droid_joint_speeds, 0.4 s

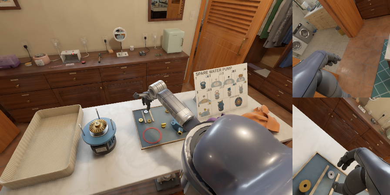R joints 69 49 -61 77 33 -67 17, 533 -465 81, 0 1 -100, 91 -40 0, 37, tips 15 21 124, 24 73 125, 6 73 125, -10 40 66, -21 40 60. L joints 95 86 -59 112 76 -90 33, 380 442 316, 0 0 -100, -94 -35 -1, 96, tips 15 12 123, 21 -106 124, 4 -106 125, -13 -107 122, -28 -104 102. Torso joints 643. Base. Head -43 40. Camera 79 -41 660, 57 -53 -63, -68 -73 0

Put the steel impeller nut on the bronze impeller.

[0.00, -0.05, -0.01, -0.07, -0.04, 0.08, -0.01, 0.61, 0.000, 0.000, 0.000, 0.000, 0.000, 0.000, 0.000, 0.000, 0.000, 0.000, 0.000, 0.000, 0.000, 0.000, 0.000, 0.00, 0.00, 0.00, 0.00, 0.00, 0.00, 0.00, 0.00, 0.000, 0.000, 0.000, 0.000, 0.000, 0.000, 0.000, 0.000, 0.000, 0.000, 0.000, 0.000, 0.000, 0.000, 0.000, 0.000, 0.000, 0.000, 0.000, 0.00, 0.00]
